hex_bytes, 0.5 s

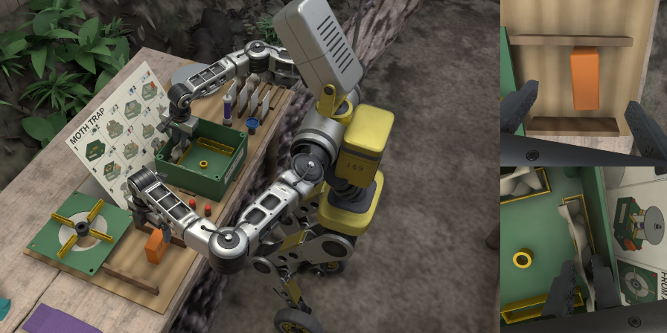R -199 1179 1109, -9 100 4, -92 -10 39, 19. L -236 1144 737, 0 100 1, 82 1 -58, 96. Base. Camera 1289, 2 76 65, 100 -3 0

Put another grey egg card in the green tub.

7F17FD79B800800800B05800800800800800800217800800800
